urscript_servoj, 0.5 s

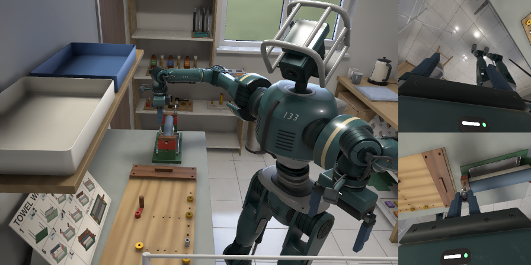R joints 106 108 -98 109 -92 99 32, 274 -542 232, 0 0 -100, -51 -86 0, 16. L joints 19 104 6 121 115 -104 33, 298 388 370, 0 0 -100, 0 -100 0, 110. Torso joints 485. Base. Camera 864 690 887, -48 -74 -47, -85 53 4
servoj([1.8549, 1.8866, -1.7106, 1.9109, -1.6126, 1.7213, 0.5574]) # right
rq_move(217) # right
servoj([0.3266, 1.8163, 0.1038, 2.1155, 2.0079, -1.8079, 0.5702]) # left
rq_move(0) # left
set_torso([0.485])
set_base([0.000, 0.000, 0.0000])

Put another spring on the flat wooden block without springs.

servoj([1.8207, 1.8903, -1.7584, 1.9115, -1.6307, 1.6422, 0.5572]) # right
rq_move(254) # right
